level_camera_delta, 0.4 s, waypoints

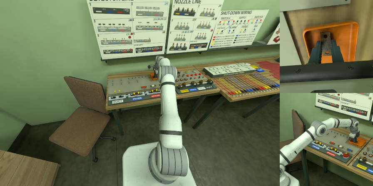R 170 620 858, -4 97 22, -19 -23 96, 19. Camera 627, 0 72 69, 100 0 0

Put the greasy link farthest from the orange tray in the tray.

R500503500500501500515
